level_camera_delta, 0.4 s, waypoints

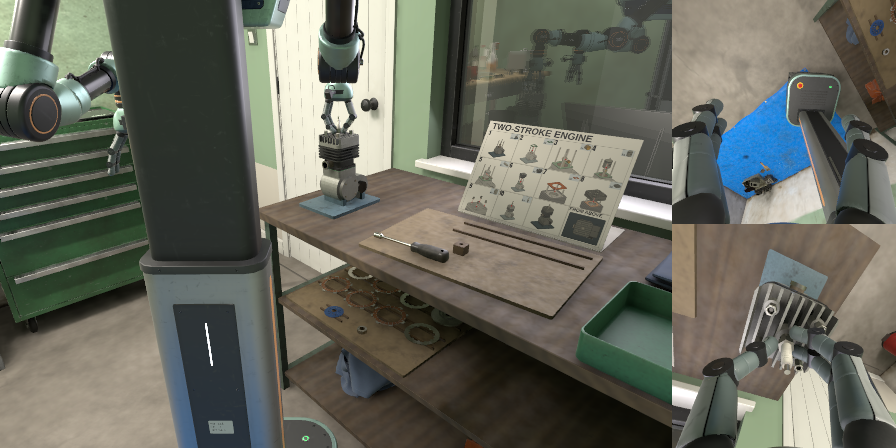R 4 286 1419, 0 100 1, -93 0 37, 13, tips 0 -15 144, 12 14 146, -12 15 146. L -481 299 1070, 0 100 0, 100 0 -2, 126, tips 0 75 145, 12 -74 147, -12 -74 147. Base. Camera 540, -1 40 92, 100 2 0

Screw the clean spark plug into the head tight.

R500499502500391499503t500499501i500502500m500501500 L500500500500500500500
